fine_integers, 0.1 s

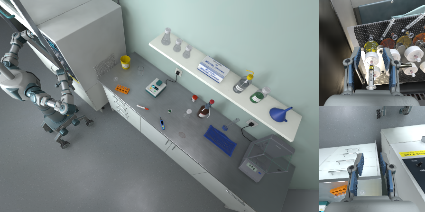R 292 -296 169, 0 0 -100, 7 100 0, 36. L 543 252 139, 1 -1 -100, 20 98 0, 49. Base. Camera 93 -1365 1502, 41 21 -89, 63 -77 11
29207,-29557,16948,-1097,-31360,26,3620,54256,25179,13939,3175,31116,-84,4886,0,0,0

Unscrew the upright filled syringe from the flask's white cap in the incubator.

29190,-29559,16959,-1097,-31359,31,3621,56177,24882,13946,3144,31163,-77,4887,1,12,1
